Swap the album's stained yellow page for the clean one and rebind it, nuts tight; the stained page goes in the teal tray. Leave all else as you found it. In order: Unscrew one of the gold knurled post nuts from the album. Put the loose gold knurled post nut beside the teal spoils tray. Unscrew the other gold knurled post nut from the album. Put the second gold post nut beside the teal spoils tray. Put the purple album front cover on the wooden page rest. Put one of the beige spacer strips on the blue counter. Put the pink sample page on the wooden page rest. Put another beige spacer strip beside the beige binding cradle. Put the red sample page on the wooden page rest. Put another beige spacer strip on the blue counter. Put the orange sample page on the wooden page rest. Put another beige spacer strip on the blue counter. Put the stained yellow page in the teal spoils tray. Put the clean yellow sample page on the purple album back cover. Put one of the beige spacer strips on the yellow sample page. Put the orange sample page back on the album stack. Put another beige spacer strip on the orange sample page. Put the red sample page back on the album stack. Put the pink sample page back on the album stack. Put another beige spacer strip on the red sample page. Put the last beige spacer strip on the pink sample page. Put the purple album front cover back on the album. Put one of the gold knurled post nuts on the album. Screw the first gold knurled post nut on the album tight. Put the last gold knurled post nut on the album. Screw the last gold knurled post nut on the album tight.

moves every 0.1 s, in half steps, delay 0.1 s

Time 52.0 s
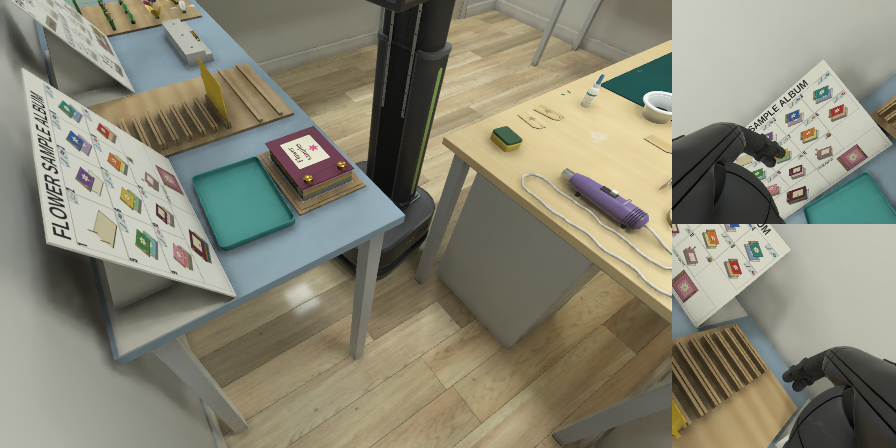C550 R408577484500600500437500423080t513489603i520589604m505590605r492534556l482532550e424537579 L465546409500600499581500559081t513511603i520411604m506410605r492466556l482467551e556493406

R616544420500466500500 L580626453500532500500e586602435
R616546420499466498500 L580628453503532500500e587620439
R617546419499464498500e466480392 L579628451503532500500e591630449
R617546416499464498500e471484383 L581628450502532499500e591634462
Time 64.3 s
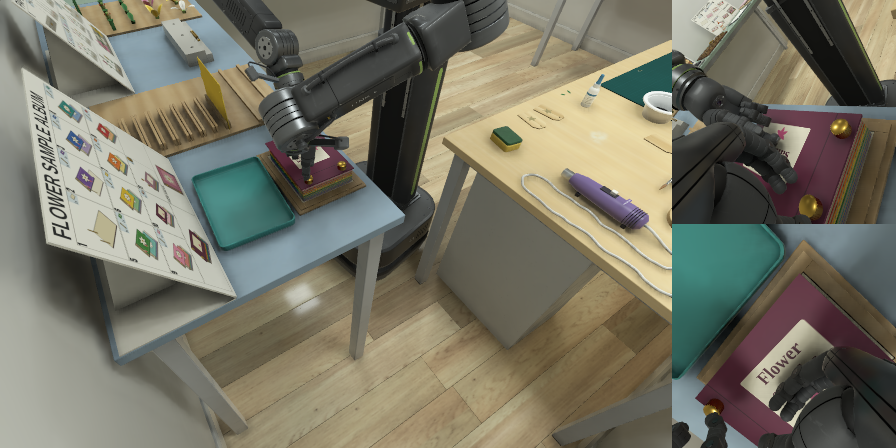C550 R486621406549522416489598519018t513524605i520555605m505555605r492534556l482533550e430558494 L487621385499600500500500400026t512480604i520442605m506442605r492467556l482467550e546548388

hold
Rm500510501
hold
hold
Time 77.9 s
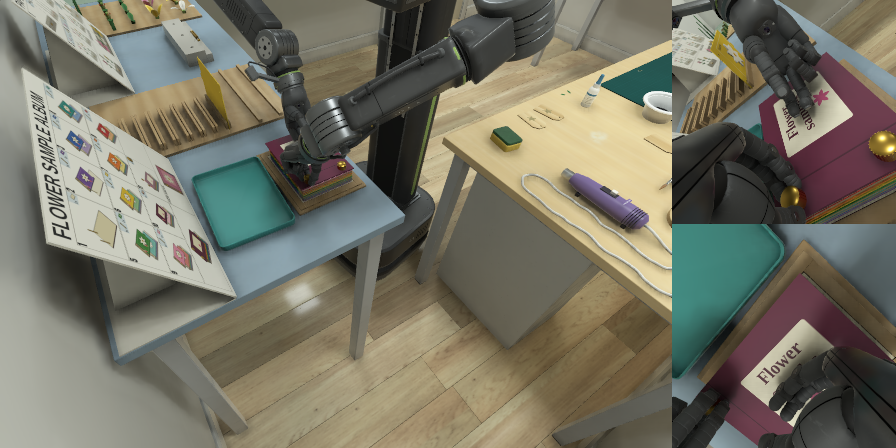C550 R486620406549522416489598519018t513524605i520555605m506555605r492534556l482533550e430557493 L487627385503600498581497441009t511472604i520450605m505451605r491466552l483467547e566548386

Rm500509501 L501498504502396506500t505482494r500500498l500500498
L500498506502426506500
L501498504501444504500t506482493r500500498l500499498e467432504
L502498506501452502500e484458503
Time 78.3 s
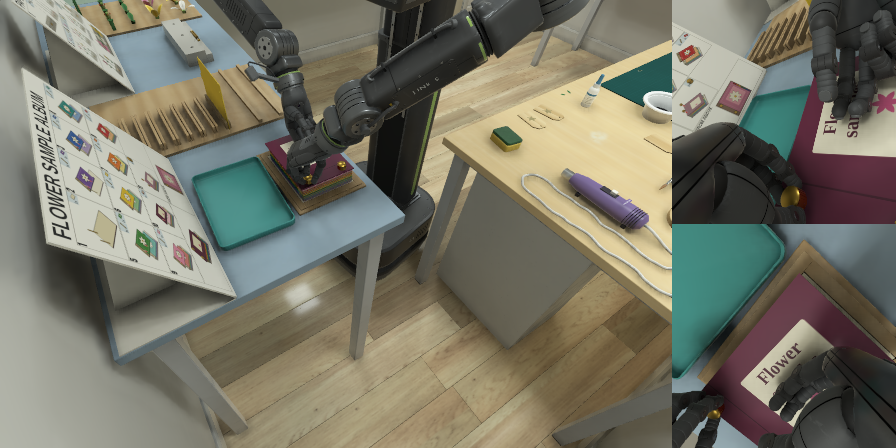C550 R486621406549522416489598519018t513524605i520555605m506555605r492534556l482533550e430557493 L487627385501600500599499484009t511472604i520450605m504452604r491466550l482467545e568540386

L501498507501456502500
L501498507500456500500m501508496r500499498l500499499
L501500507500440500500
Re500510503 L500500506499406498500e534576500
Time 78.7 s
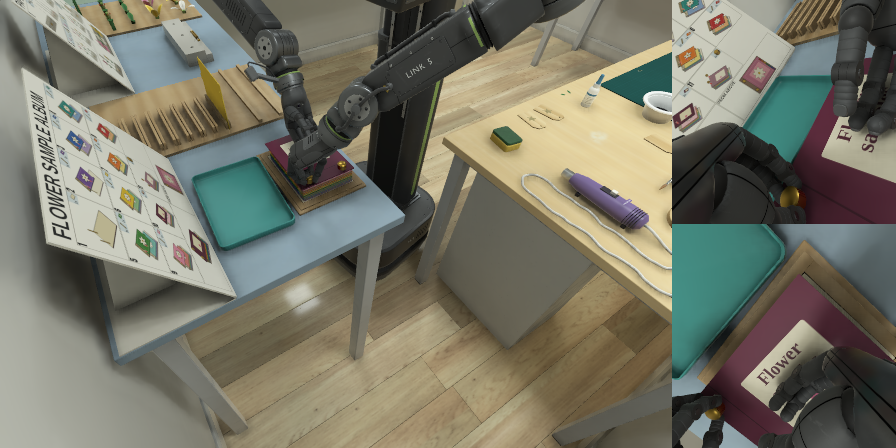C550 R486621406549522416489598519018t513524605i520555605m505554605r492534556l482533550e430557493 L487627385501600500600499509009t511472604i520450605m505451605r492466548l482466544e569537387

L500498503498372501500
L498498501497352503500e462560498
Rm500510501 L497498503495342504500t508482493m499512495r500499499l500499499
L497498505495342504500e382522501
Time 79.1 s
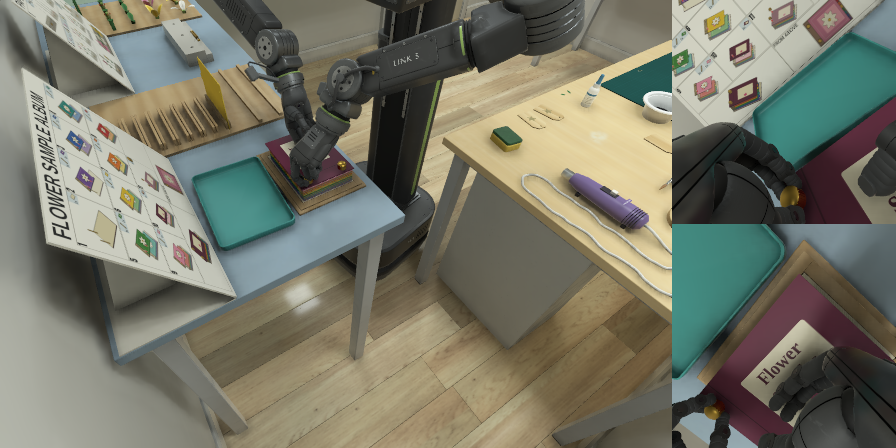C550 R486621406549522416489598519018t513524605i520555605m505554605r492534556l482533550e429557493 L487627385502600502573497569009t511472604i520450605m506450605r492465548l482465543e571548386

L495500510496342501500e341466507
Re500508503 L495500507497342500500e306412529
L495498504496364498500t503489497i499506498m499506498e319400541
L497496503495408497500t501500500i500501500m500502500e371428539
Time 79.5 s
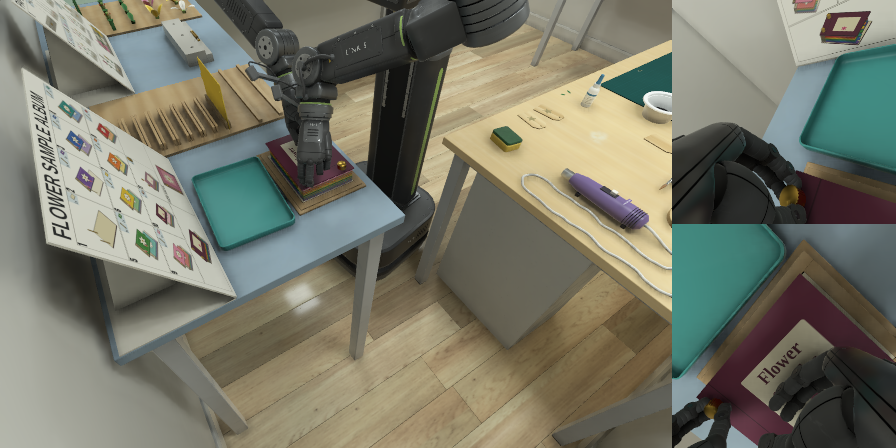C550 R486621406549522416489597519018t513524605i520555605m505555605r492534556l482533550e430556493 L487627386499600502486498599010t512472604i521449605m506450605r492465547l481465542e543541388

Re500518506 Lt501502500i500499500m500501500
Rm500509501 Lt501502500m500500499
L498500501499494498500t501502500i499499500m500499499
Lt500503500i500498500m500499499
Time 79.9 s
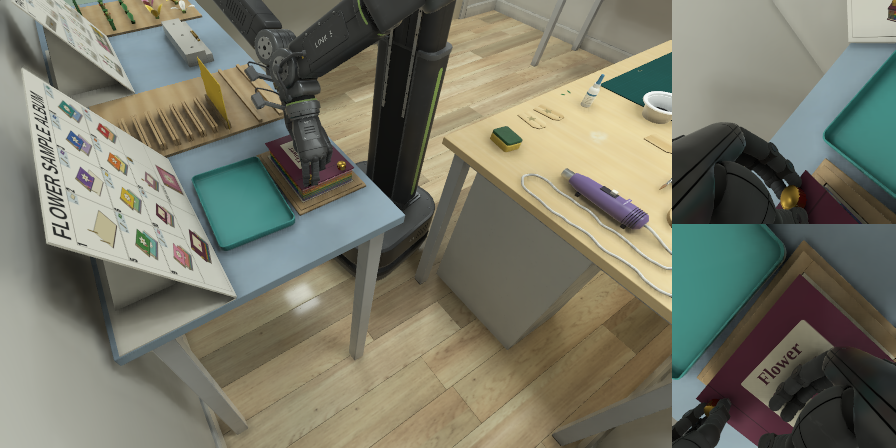C550 R486621406549522416489598519018t513524605i520555605m505555605r492534556l482533550e430557493 L487627386500600500466500594014t513475604i521447606m506447605r492465547l481465542e535536391

Lt500505500i500494499m500494499r500501503l501502502
Li500493499m500493499l500501502
Li499495500m499494500r500501506l500502505
Li499499501m499498501l500501503
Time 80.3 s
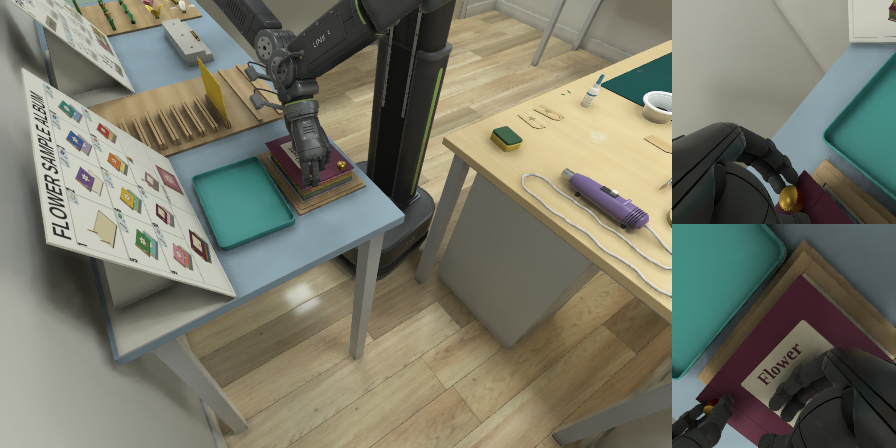C550 R486621406549522416489598519018t513524605i520555605m505555605r492534556l482533550e429557494 L487627386500600500465500594025t512479604i520442605m506441604r492466550l482466544e535536392

Lm500501501l501502503
L502500499i500501500r500500502l501501502
Lm500501500r500500502
hold
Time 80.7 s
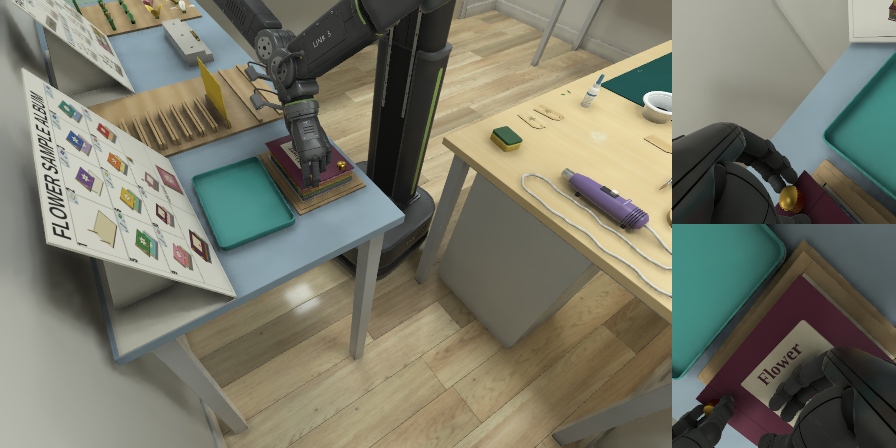C550 R486621406549522416489598519018t513524605i520555605m505554605r492534556l482533550e429557494 L487627386500600500466500594025t512479604i520442605m506441605r492466554l482468548e535536392

Lr500500501l500500501
hold
Rm501509501 Ll500499501
hold
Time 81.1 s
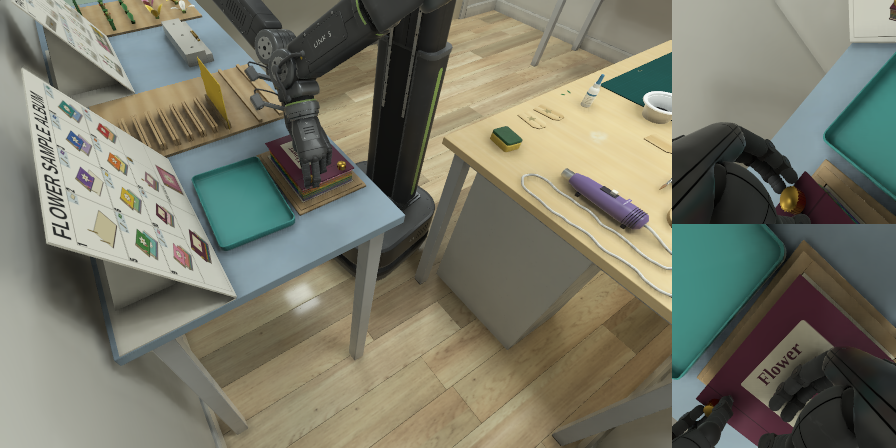C550 R486621406549522416489598519018t513524605i520555605m505554605r492534556l482533550e429557494 L487627386500600500465500594025t512479604i520442605m505442605r492466555l482468550e535536391

hold
L500500500500548500500e517482496
L501500502501596502500e563486481
L503500503503636500500e616510467
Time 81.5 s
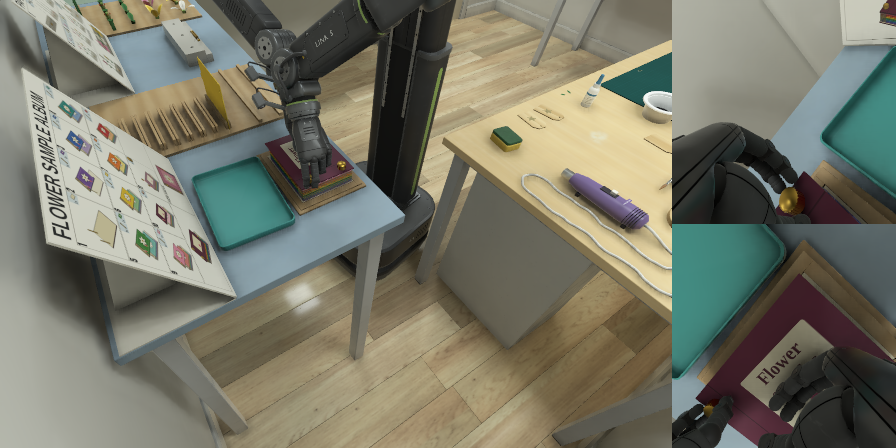C550 R486621406549522416489598519018t513524605i520555605m506554605r492534556l482533550e430557493 L487627385500600500484500599025t513479604i520442605m505442605r492466555l482467550e538535391

L504500505503652500500e660548463
Rm500509501 L505500503500658500500e677566473
L504500499500658503500e670566487
L504500499500654503500e639550503
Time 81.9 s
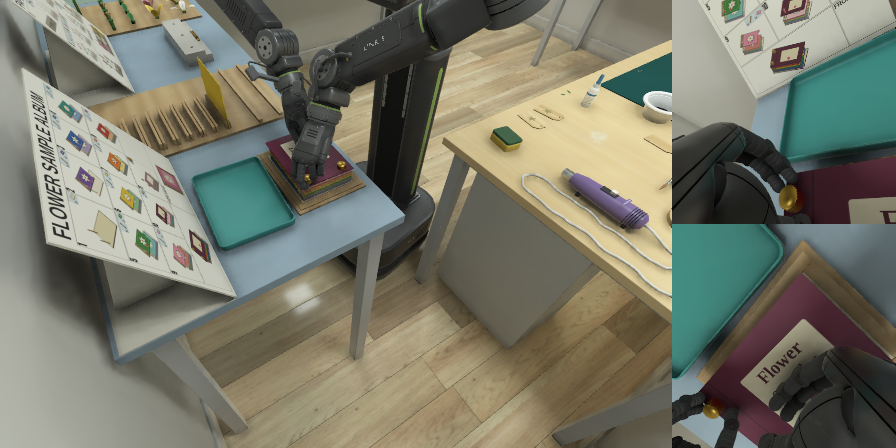C550 R486621406549522416489598519018t513524605i520555605m505555605r492534556l482533550e429557494 L487627386502600502554498584026t513479604i520442605m504439606r492466555l482467550e556540386

L501502502500650503500m501503499
L497500505500628506500i501501500m503503499
L494500508501602507500m503503499e482450500
L494500500500576506500i502502500m502501499e473466499
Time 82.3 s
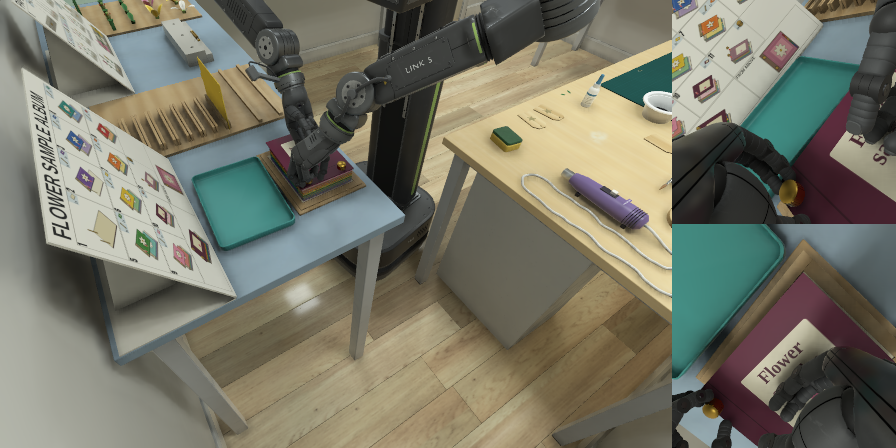C550 R486621406549523416488597519018t513524605i520555605m505555605r492534556l482533550e429557494 L488627386503600501598497521025t513480604i519442605m505442605r492466555l482467550e572543387

L496500493498564504500m500499500
L498500494500560503500e512542498
L497500497500578500500i500500501
L500500500500606500500i500499501
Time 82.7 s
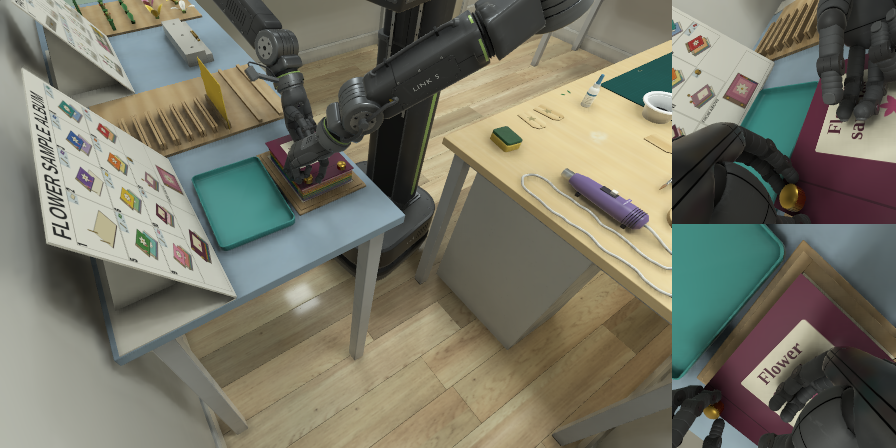C550 R486621406549522416489598519018t513524605i520555605m505554605r492534556l482533550e430557494 L487627385501600499599499484025t513480604i521443605m506442605r492466555l482467550e570541386

L500500500503632500500
L500500503504648502500i500499500
L498500504505654503500t500496501i500506500m500504501
L497500505506658500500e361524513
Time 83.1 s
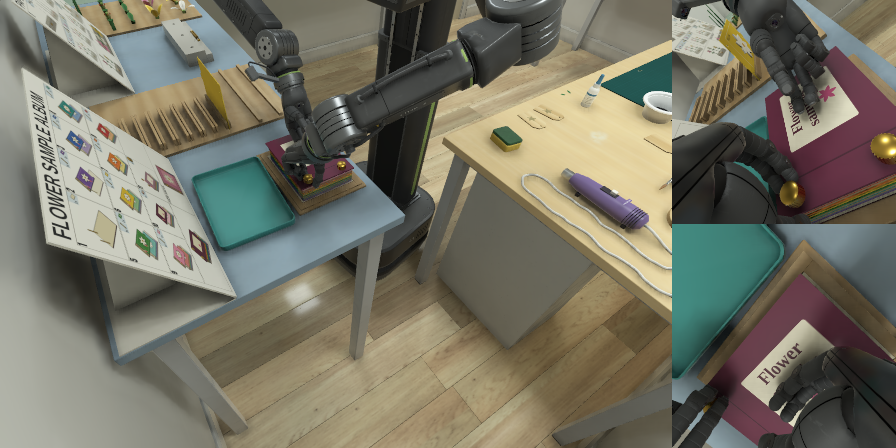C550 R486621406549522416489598519018t513524605i520555605m505554605r492534556l482533550e430557494 L487627384501600498556498417023t513479604i520443606m505442605r492466555l482467550e562554386

Rm500510502 L497500505504632499500t500495500i500506500m500505500e370500517
L498500504502586499500t500494500i499500500m500506500
Rm500510501 Lt500494500i500499500m500506500
Lt500494500m500505500
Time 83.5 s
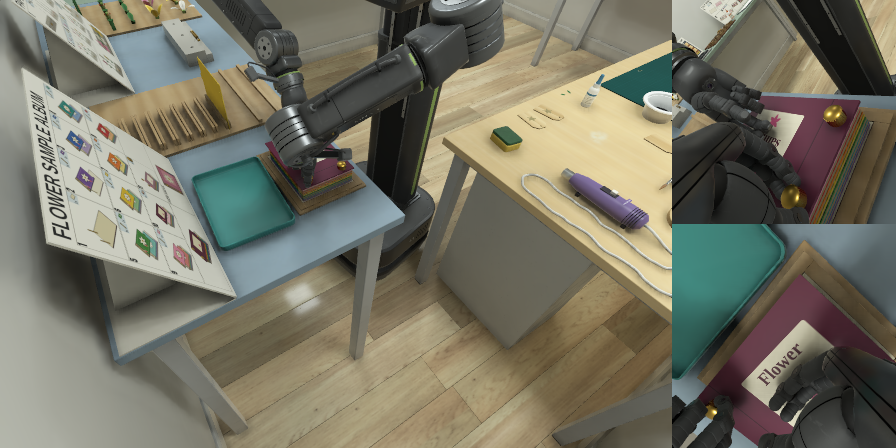C550 R486621406549522416489598519018t513524605i520555605m505555606r492534556l482533550e430557493 L487627385500600500504500400014t513474605i520447606m505448606r492466555l482467550e548554388

L503500500499478498500t500496499i500504499m500502499
L503500500499430498500t501491496i499506498m500504497r500500499l500500499e556490489
L503500500499384498500t501486495i499508498m499506497r500500497l500500498
Rm501510501 L504500499500356500500t502486495m499507497l501500498
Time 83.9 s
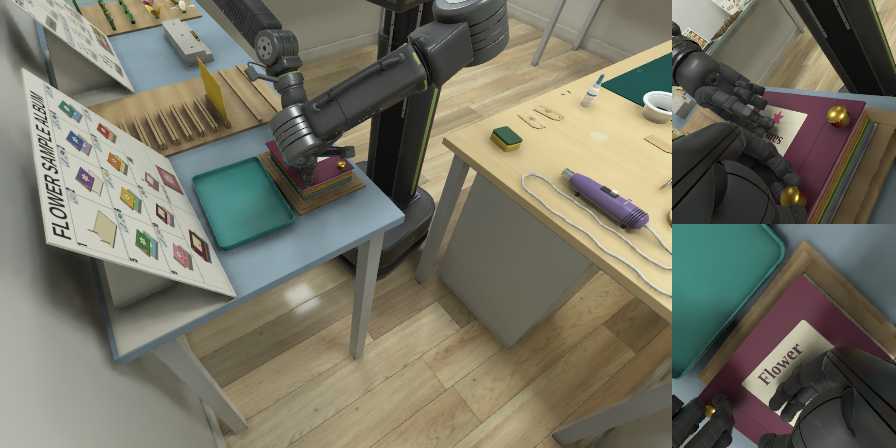C550 R486621406549522416489598519018t513524605i520555605m505554605r492534556l482533550e430557494 L487627385500600499520499402011t512472605i520448605m506449605r492466555l482467549e549553388

L503498500501348502500l501500498e618468494
L503500500501348502500r500500498l501500498
Re500510503 L501500502500362503500r500500498l500500498e555434500
L500500503501392504500
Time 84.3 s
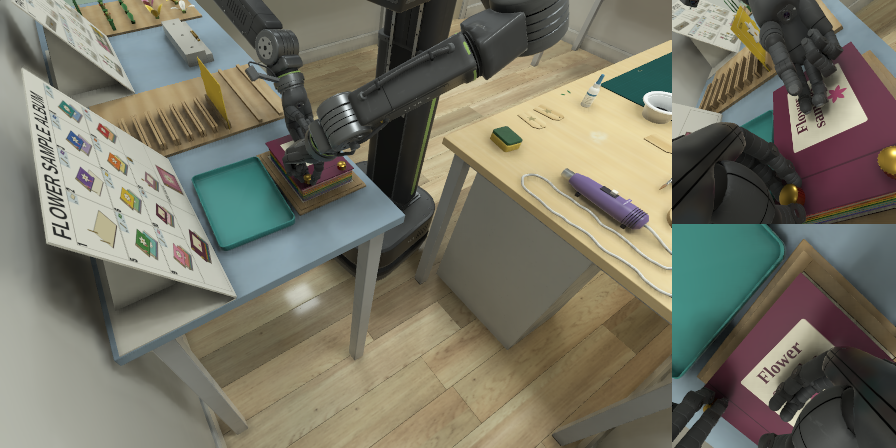C550 R486621406549522416489598519018t513524605i520555605m506554605r492534556l482533550e430557494 L487627385502600498585497448009t512471604i521449605m505449605r492466552l483467547e566548386

L498500504502422506500r500500498l500500498
L500500503503442503500e471434503
L501500504501452502500e474452504
L501500504501456502500t503487496r500499498l500499499
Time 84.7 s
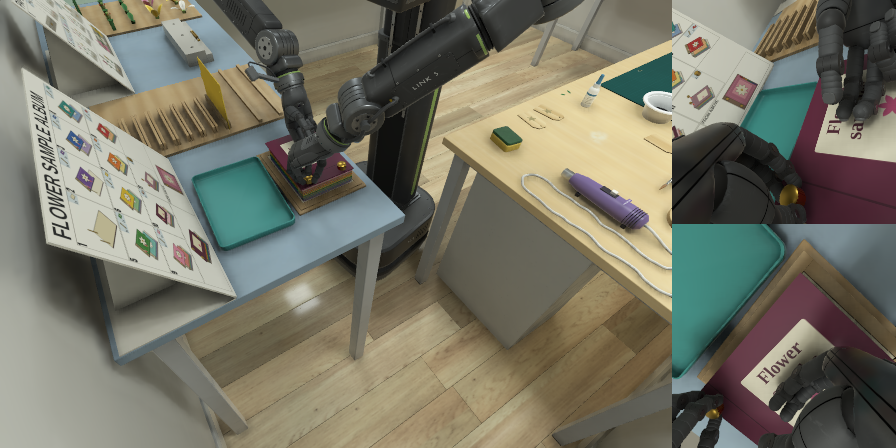C550 R486621406549522416489598519018t513524605i520555605m506554605r492534556l482533550e430557494 L487627385501600500600499491009t512471604i521449605m505450605r492466550l482467545e568538386

Rm500510501 L501500504501456502500
L501500504500442500500
Re501510502 L500500503499410498500e537576500
Rm500510500 L498500501497376500500
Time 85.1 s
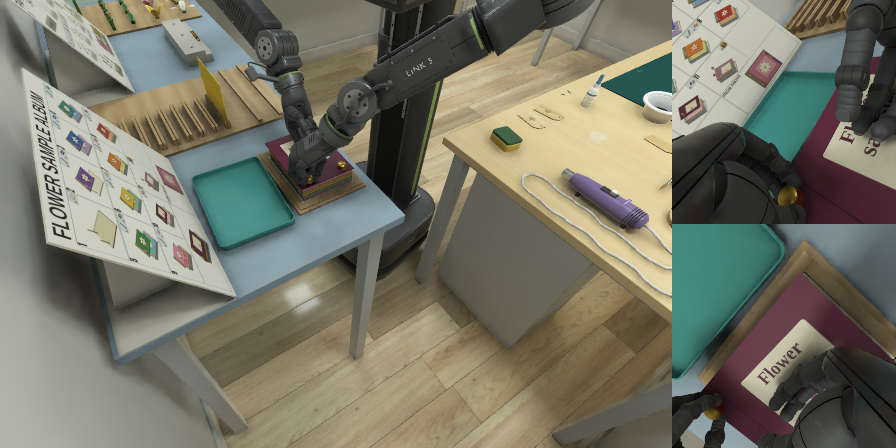C550 R486621406549522416489598519018t513524605i520555605m505554605r492534556l482533550e429557494 L488627386502600501597498524009t511471604i520449605m504449605r492465548l482466544e572542387

L497498500497352503500r499499499l500499499e469562498
L497498500495342504500
L496498501495340504500e389528500
Rm499511502 L495500504498342501500e348474506
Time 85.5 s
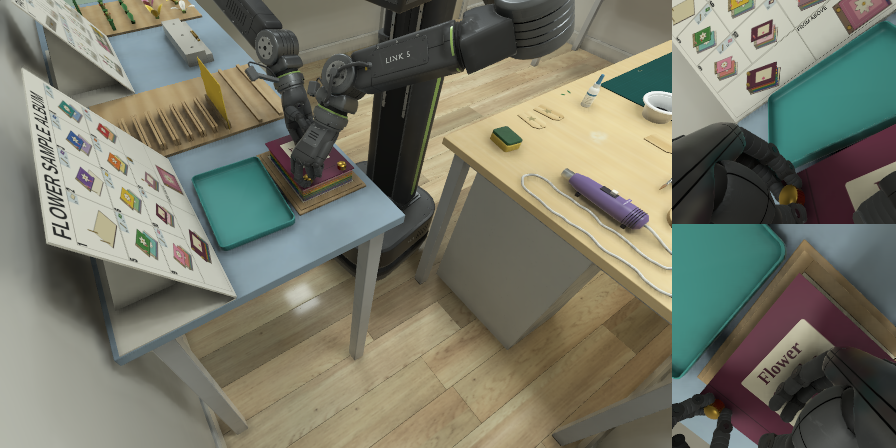C550 R486621406549522416489598519017t513524605i520555605m505554604r492534556l482533550e430557493 L487627386501600502548498588009t513471605i521449605m505450605r491465547l482465543e565551386

Re500506503 L495500504497342500500e311416525
Rm499511502 L498498501495360497500t502492497i499503499m500504498e320402538
Rm500511501 L499496498493402495500t501499500i500501500m500502500e369424538
L500498497495466497500t501502500i500499500m500501500e433450526
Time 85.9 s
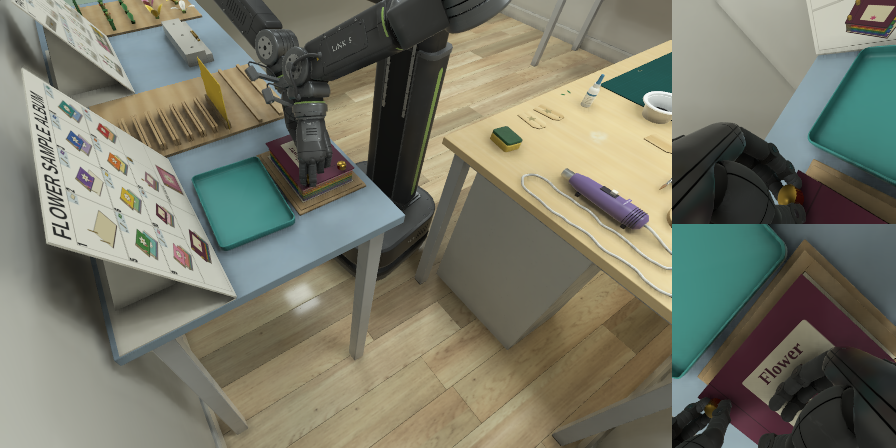C550 R486620406549522416489598519018t513524605i520555605m505555605r492534556l482533550e430557493 L487627386499600502480498598009t512471604i521449605m504449605r491465547l482465543e544542388

L502498499499542498500t501502500i500498500m500499500
L503500500502600499500t502502500i500497500m500498500e564484482
L504500502502636499500t501502500i500497500m500498500e625524467
L504500505500652500500t501506500i500494500m500493500r500500501l500501502e666558466
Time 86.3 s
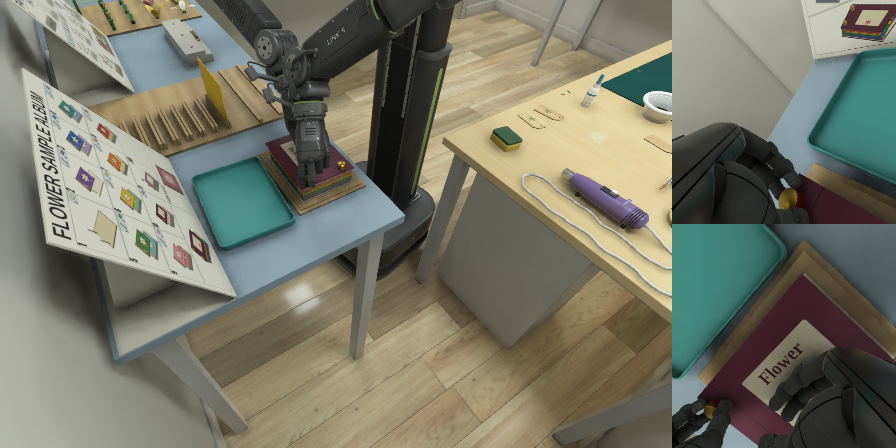C550 R486620406549522416489598519018t513524605i520555605m505555605r492534556l482533550e430557493 L487627386500600501501499600015t513475605i521447605m504447605r491465547l482465543e540535390

Rm501510502 L504500502498656501500t500507500i499494500m501493500r500501503l501502503e678570477
L506500498498658501500t500505500i499495500m501493500l500501504e658556491
Rm501509501 L507500496498656501500t500501500i499496500m501495500r500501505e618532502
Re500508503 L506500498500646503500l500500501e558488503
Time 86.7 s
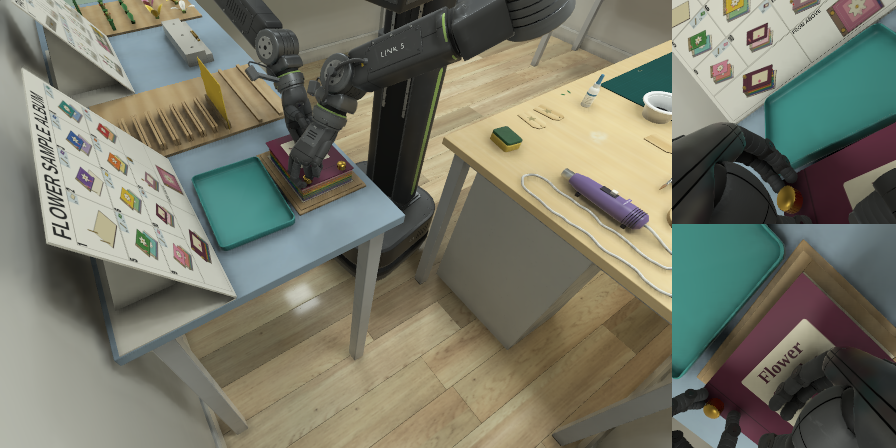C550 R486620406549522416489598519019t513524605i520555605m505556606r492534556l482533550e429557493 L487627386503600501583497556028t513481605i519440605m505440605r491466551l481466547e569544386

L500498497501614507500i500499501r500500504l500500501
L496498495501584507500i501500501r500500502l501500501
Rm501508501 L496498493500560506500m500501501r500500502e459448501
L498498491497552503500i501500501m500503501l500500501e482488500
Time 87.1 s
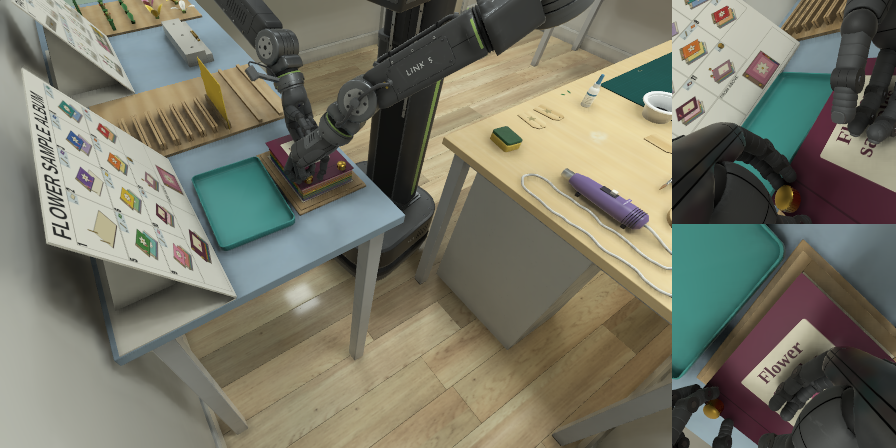C550 R486621406549522416489598519018t513524605i520555605m505555606r492534556l482533550e430557493 L488627386501600501600499503028t513480605i520440605m506439605r491466555l482467548e568537387

L498500494498548501500i501501500m500503500l500500501e514538498
L499500498500552500500m500502500l500500501
Rm500508500 L500500500502576499500
L502500499502604499500
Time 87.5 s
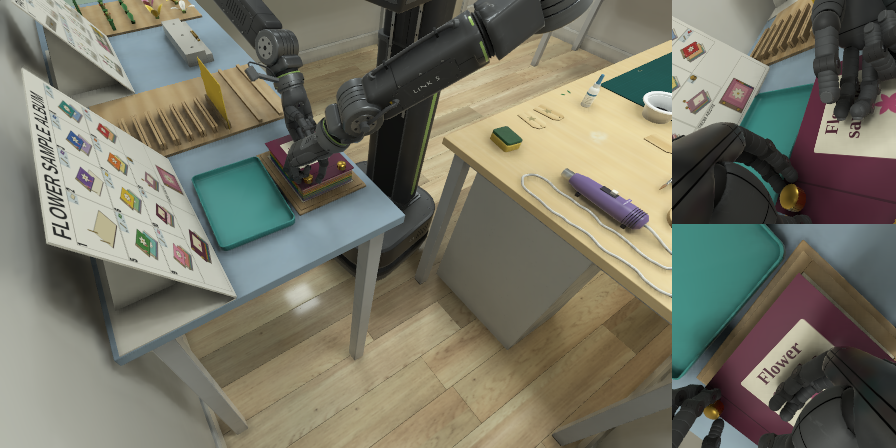C550 R486621406549522416489598519018t513524605i520555605m506555606r492534556l482533550e430557493 L487627385501600499598499479026t513480605i520441605m505442605r491466555l482467549e570541386

L500500500503630500500i500501500
Rm500509501 L498500501504648502500t500499500m500501500l501501501
L497500503505656503500t500495500i500505500m500505500e383542508
L497500505504656502500i500505500m500505500e361524513
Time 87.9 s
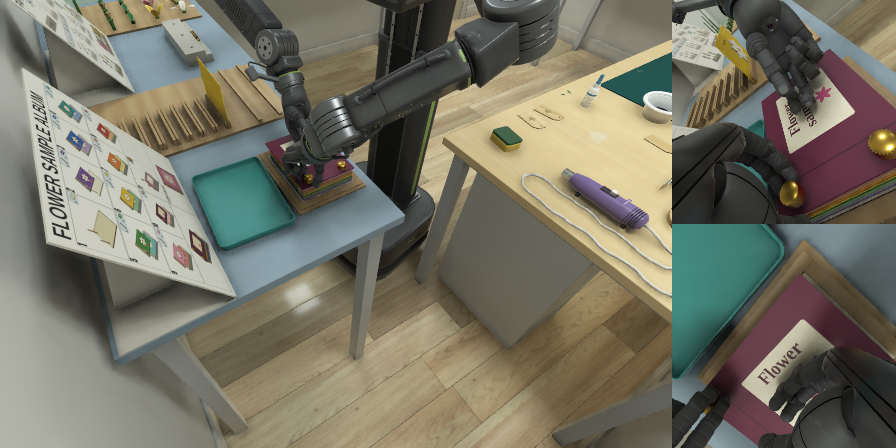C550 R486621406549522416489598519017t513524605i520555605m505554605r492534556l482533550e430557493 L487627384501600498562498421025t513480605i520442605m505443605r491466556l482467550e565552386

Rm500510502 L497498505503622500500t500495500i500505500m500505500e381506515
L498498504502576499500t500495500i499500500m500499500
Lt500495500i500499500m500498500
Lt500495500
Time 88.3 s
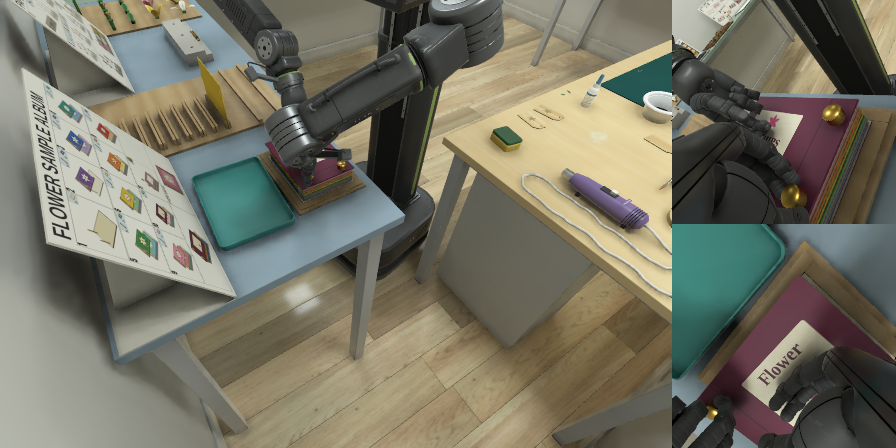C550 R486621406549522416489598519018t513524605i520555605m505554606r492534556l482533550e430557493 L487627385499600500503500400015t513473605i520445605m505447605r491466556l482467550e547554388

Lt500495500
Lt500496498i499503499m500503499
Lt501491496i499505498m500505498r500500498l500500498
Lt501487494i499507498m500507497
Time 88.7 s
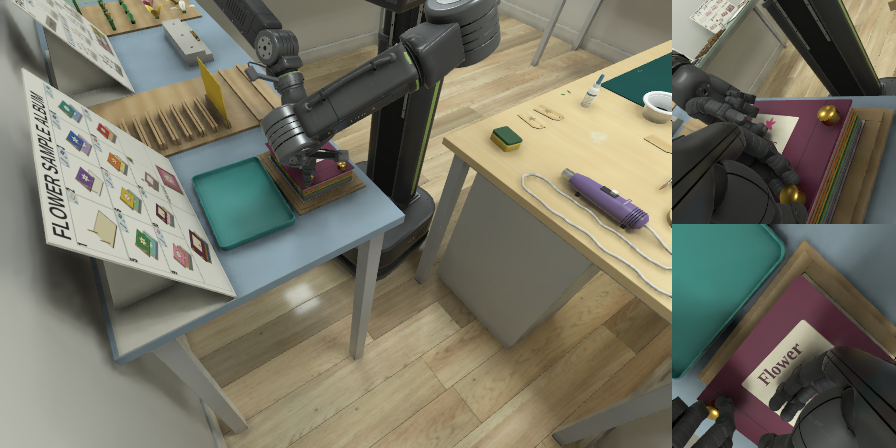C550 R486621406549522416489598519018t513524605i520555605m505555606r492534556l482533550e430557493 L487627385500600500500500400013t513471605i520446605m505446605r491466556l482467550e546554388

L501500502500470500500r500500497l501500498
Rm501509500 L501498502500424500500t501488496m499505499l501499498e563490488
L501498502500380500500r500500498
L503498503500356500500r500500498l500500498e616470488
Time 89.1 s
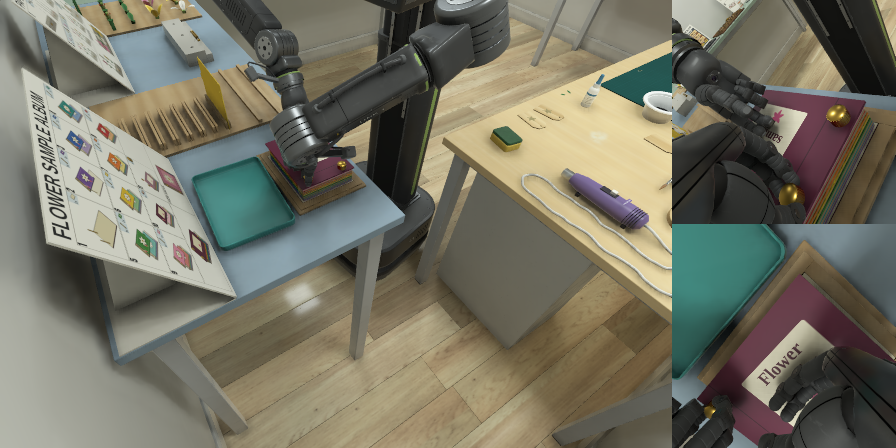C550 R486621406549522416489598519018t513524605i520555605m505554605r492534556l482533550e430557493 L487627385501600499531499405010t512470604i520447605m505448605r492466552l483467547e554553387

L503498503501348502500r500500498l500500498
L501498502500348503500
Re500510503 L500498503500366503500r500500498l500500498e554438501
Rm500510502 L498498504501398504500
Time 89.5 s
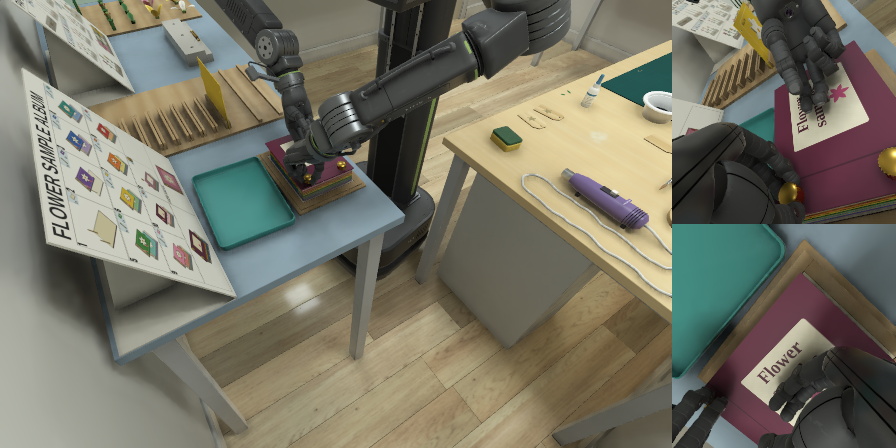C550 R486620406549522416489598519018t513524605i520555605m506554605r492534556l482533550e430557493 L488627385502600498587497450009t513470604i520447605m505448605r492466550l482467545e567548386

L497498505502426506500
L498498504501446504500r500499498l500499499e471434503
L501498504501454502500e477452504
Rm500509501 L500498506503456500500
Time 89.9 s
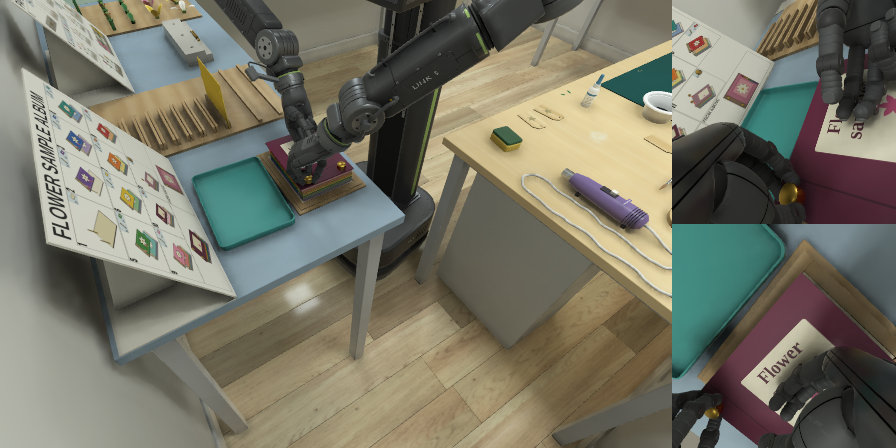C550 R486621406549522416489598519018t513524605i520555605m505555606r492534556l482533550e430557493 L488627385501600499600499494010t512470604i520447605m504449605r492466548l482466543e567535387

L500498506501456502500
L500500506500440500500
L500500503499408498500
L498498501497376500500e506576500
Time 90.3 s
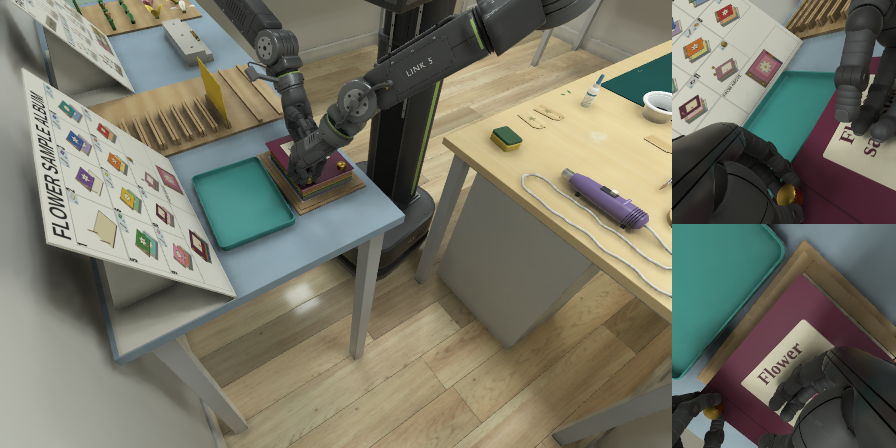C550 R486621406549522416489598519018t513524605i520555605m505555606r492534556l482533550e430557493 L488627386501600501598499518009t510470604i520448605m504448605r492466548l482466543e571539387

L497498500497354503500t505489497m501506498r500499499l500499500
L496498498495344504500e428540496
L497498500497342503500e384516499
L495500504497342500500e345472506
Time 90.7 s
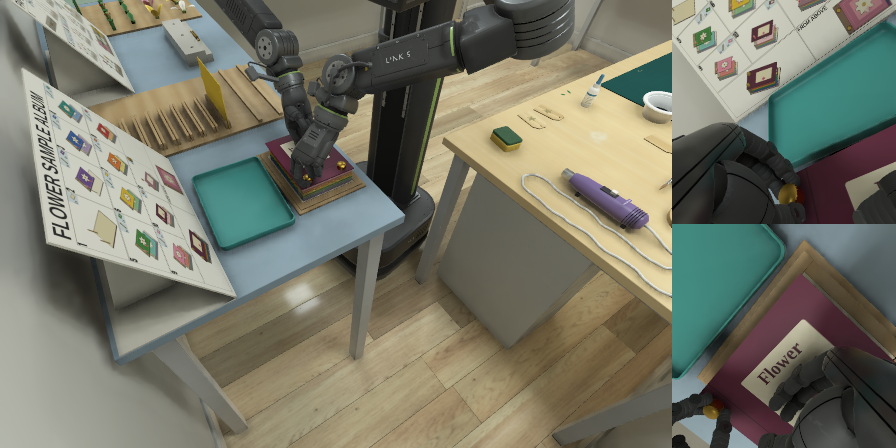C550 R486621406549522416489598519018t513524605i520555605m505555606r492534556l482533550e430556493 L487627386501600502558498582010t512470604i520447605m505449605r492465547l482465543e569550386

Rm500509500e500508503 L497500503497342497500e312422526
Re500514506 L497498500495360497500t502493498i499503499m500502499e321408540
L500496497495402497500t501500500i500501500m500501500e368428539
L500496497495464497500t501502500i500499500m500501500
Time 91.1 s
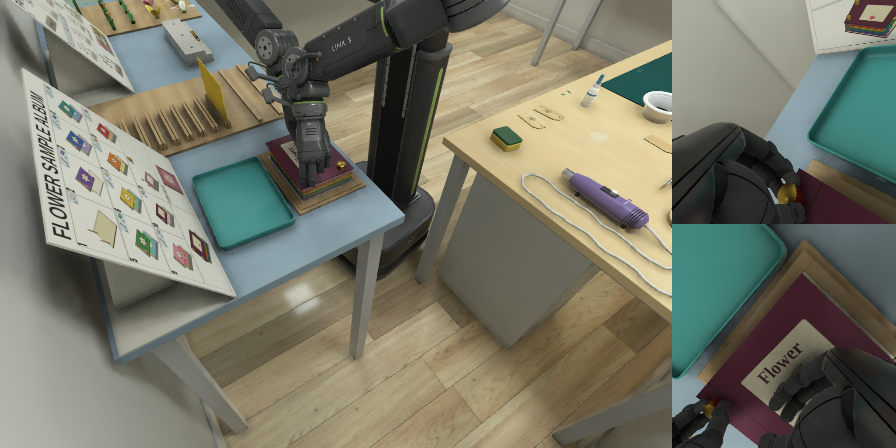C550 R486621406549522416489598519017t513524605i520555605m505554605r492534556l482533550e430557493 L487627386499600502480498598010t511470604i520447605m505448605r492465547l482465543e544541388

L503496497497540497500t501502500i500498500m500499500e501462504
L504500499500600497500t501502500i500497500m500498500e564484482
Rm500511502 L504500502502638499500t501502500i500497500m500497500e625518467
L505500503502652499500t501506500i500496500m500495500r500500501l500501502e666558466
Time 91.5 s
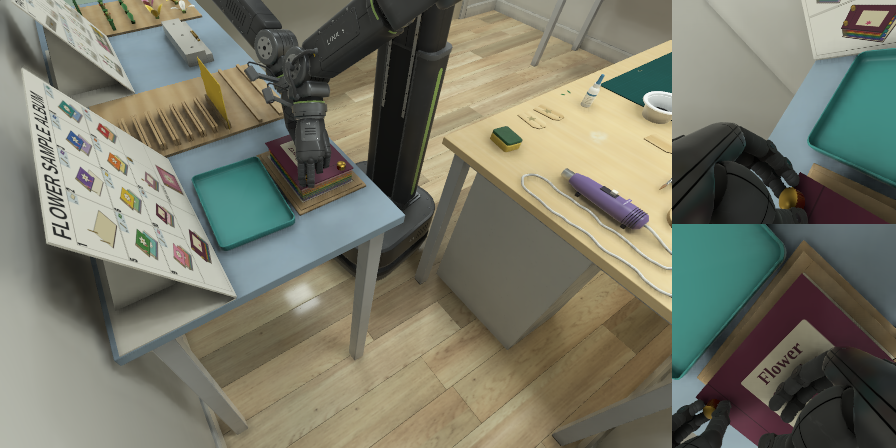C550 R486621406549522416489598519018t513524605i520555605m505554605r492534556l482533550e430557493 L486627386500600501511499599017t512474605i520444605m505446605r492465547l482465543e544535389

L505500503500656500500t501507500r500501503l501502503e679570476
L507498499497656503500i500499501r500501506l501502505e665564496
Rm501510501e500508503 L507500496497656503500t500502500i500499501r500501505l500500503e619532504
L506500495498646504500l500500503
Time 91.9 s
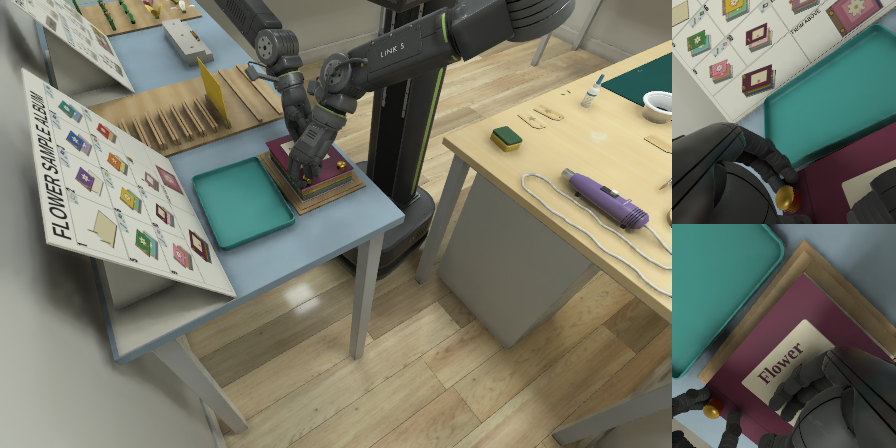C550 R486621406549522416489598519018t513524605i520555605m505555605r492534556l482533550e429557493 L487627386502600501576497565026t513481605i520442605m505442605r492466551l482467547e565543386

L502500496500616506500t500499500r500500502
L498498494501584507500t500499500r500500502l500501502e464436501
L496498493501560504500l500500501e462450501
L497498490498550501500r500500501
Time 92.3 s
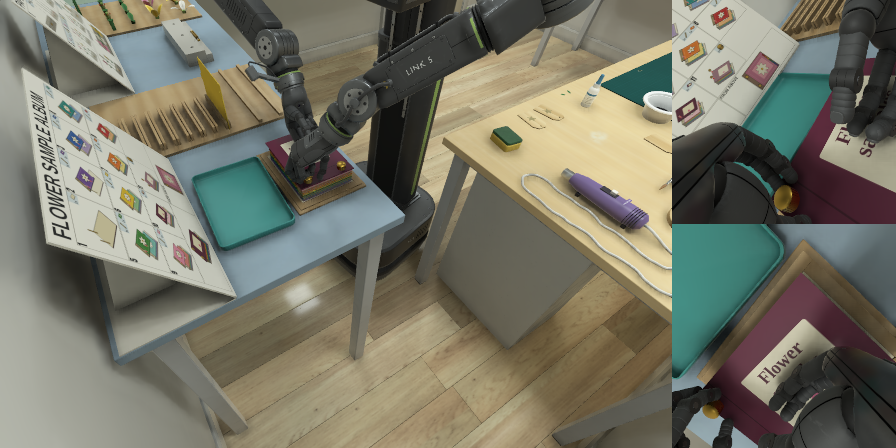C550 R486621406549522416489598519018t513524605i520555605m505555605r492534556l482533550e430557493 L488627386501600501600499503026t513480605i520442605m505441605r492466555l482467550e568537387

Rm500509501 L496498493498548501500
L499500498498556501500e529570497
L500500500500580500500
L502500499500608500500
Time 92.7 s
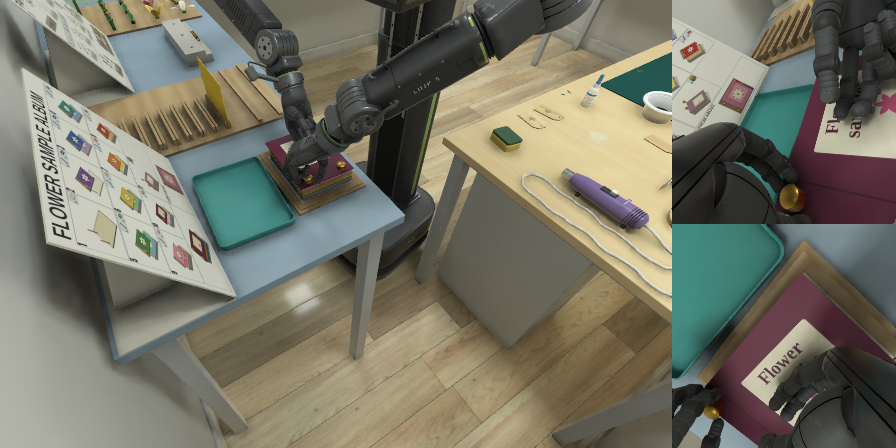C550 R486621406549522416489598519018t513524605i520555605m505555605r492534556l482533550e430557493 L487627385501600499598499478026t513480605i520441605m505441605r492466555l482467550e570541386

L500498500503632500500
L500500503504648502500t500498500i500502500m500501500
L498500504504656502500t500495500i500506500m500504500e380538507
L497500505504656502500t500495500m500504500e357516514
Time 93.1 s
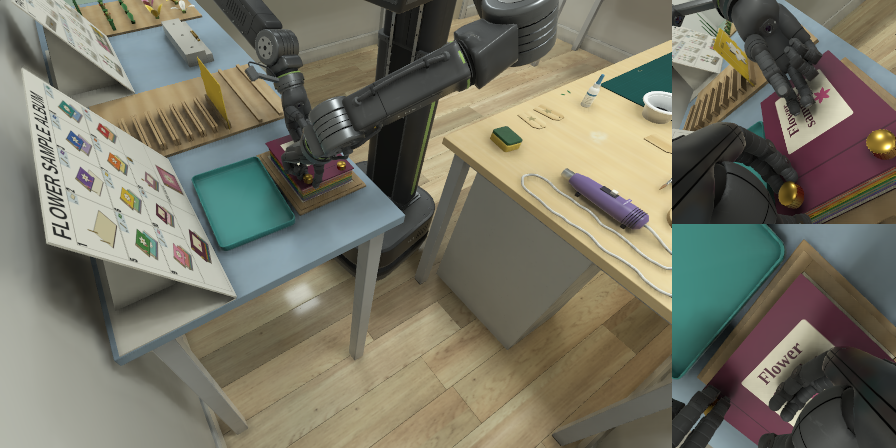C550 R486621406549522416489598519018t513524605i520555605m505555605r492534556l482533550e429557493 L487627385501600499560498420024t513479605i520442605m505442605r492466555l482467550e565552386

Rm501508501 L497498503503620500500t500495500i500505500m500504500
L497498503502572499500t500496500i500506500m500504500e422490514
Lt500496500i500506500m500504500
L502498499497508497500i500501500m500505500
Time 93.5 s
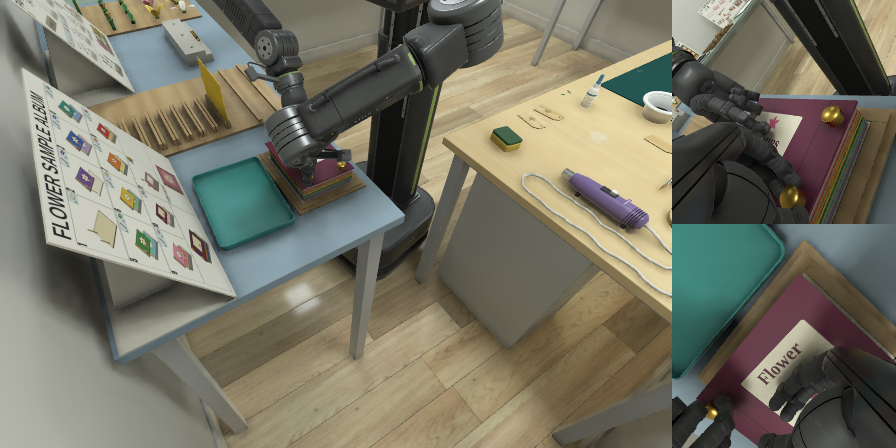C550 R486621406549522416489598519018t513524605i520555605m505554605r492534556l482533550e430557493 L487627385499600501503501400013t513474605i520448606m505447605r492466555l482467550e547554388

L503500500499464498500t500497499i499503499m500501500
L503500500499414498500t500492498i499506498m500502499r500500499l501500499
L503500500499372498500t501488496i499508497m500505497r500500497l501500498
L503500500500352500500t502487495i498509497m500506497e619476488
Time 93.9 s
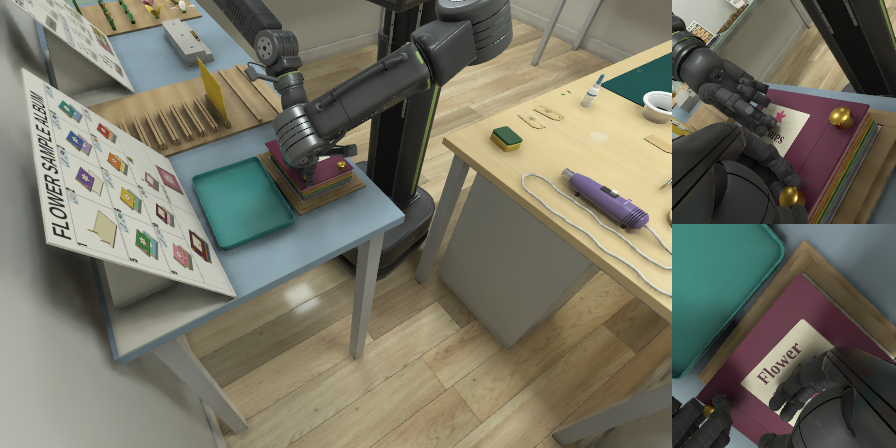C550 R486621406549522416489598519018t513524605i520555605m506554605r492534556l482533550e430557493 L487627385501600499535499406010t512472604i521450606m505448605r492466554l482467549e554552387

Rm500509501 L503498500500348503500l500500498
Rm499509500 L501498502500350503500t503488496i498507498r500500498l500500498
L500498503501370504500r500500498e547436502
L500498503502402506500r500500498l500500498
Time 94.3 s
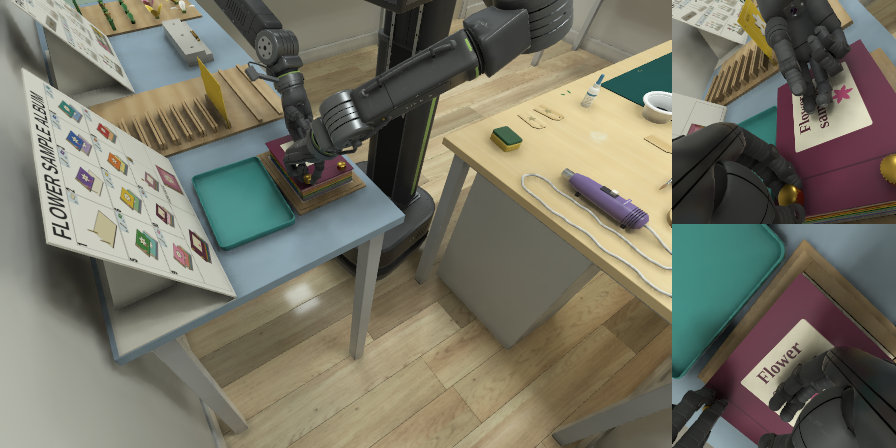C550 R486621406549522416489598518017t513524605i520555605m505554605r492534556l482533550e429557493 L487627385503600498588497453009t512471604i521450606m505448605r492466551l482467547e567548386

L500498503502430506500
L500498503501446504500r500500498l500499498e471438503
Rm500511502 L501498504501454502500e484464503
L501498504500456500500
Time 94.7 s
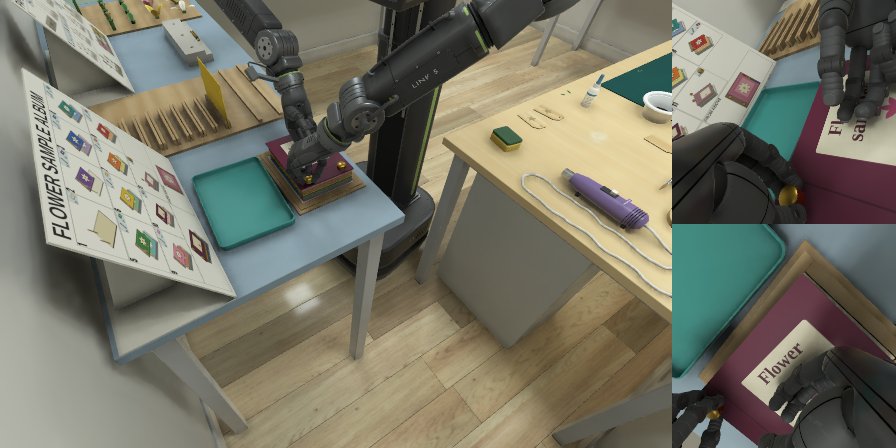C550 R486621406549522416489598519017t513524605i520555605m505554604r492534556l482533550e430557493 L487627385500600500600500496009t512471604i521450606m505448605r492466549l482466544e567535387

L501500504502454499500t503488496i498508497r500499499l500499499
L501500504500430500500
Re500508503 L500500503499394498500e528578499
Rm501510501 L500498500497364500500t505488496m499507497r499499499
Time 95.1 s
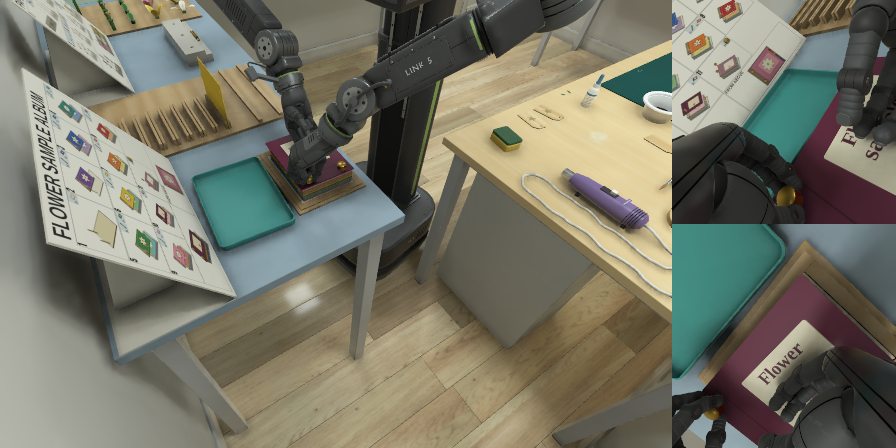C550 R486621406549522416489598519018t513524605i520555605m505554605r492534556l482533550e429557493 L487627386502600501596498530009t511471604i520451605m505447605r492465548l482465543e572543387

L499496498495346504500e451556497
L499498498495340504500
L497498503497340503500e372506501
Re500508503 L497500505497342500500e327448513
